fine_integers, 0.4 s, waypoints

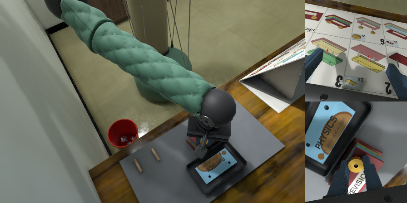R 886 -345 68, 0 0 -100, -66 -75 0, 24. L 806 193 246, 0 0 -100, 0 100 0, 110. Base. Camera 1020 -542 654, -51 20 -84, 50 86 -10
88578,-34491,6812,-29353,11167,-53,2377,80612,19327,24577,8,-31391,-27,11000,0,0,0

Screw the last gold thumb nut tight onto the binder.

88485,-34467,6536,-21395,22915,-33,1640,80617,19349,24570,9,-31388,-11,11000,0,0,1
